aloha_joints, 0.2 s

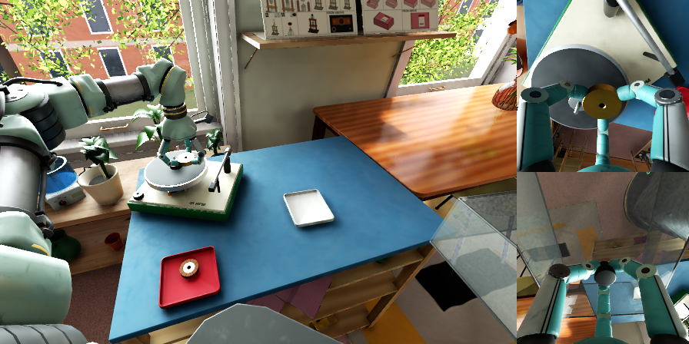R joints 126 60 -94 107 -119 142 86, 398 -333 302, 0 0 -100, 0 100 0, 15, tips 0 -13 144, 14 10 144, -13 10 145. L joints 111 58 -113 76 -112 106 -108, 529 460 133, 0 0 -100, -1 -100 0, 45, tips 0 29 133, 27 -15 133, -27 -15 133. Torso joints 250. Base. Head 24 38. Camera 105 35 533, 72 32 -62, 41 -91 0
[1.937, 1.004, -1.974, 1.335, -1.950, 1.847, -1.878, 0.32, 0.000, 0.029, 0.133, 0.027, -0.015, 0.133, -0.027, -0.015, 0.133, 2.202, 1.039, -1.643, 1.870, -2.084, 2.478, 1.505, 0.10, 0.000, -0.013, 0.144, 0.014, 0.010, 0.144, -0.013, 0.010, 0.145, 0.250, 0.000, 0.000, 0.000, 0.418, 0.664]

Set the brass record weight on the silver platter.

[1.967, 0.998, -1.982, 1.323, -1.954, 1.880, -1.903, 0.21, 0.000, 0.017, 0.127, 0.009, -0.005, 0.124, -0.009, -0.006, 0.124, 2.206, 1.037, -1.644, 1.866, -2.084, 2.482, 1.501, 0.29, 0.003, 0.016, 0.124, -0.033, -0.015, 0.083, 0.032, -0.014, 0.091, 0.250, 0.000, 0.000, 0.000, 0.418, 0.664]
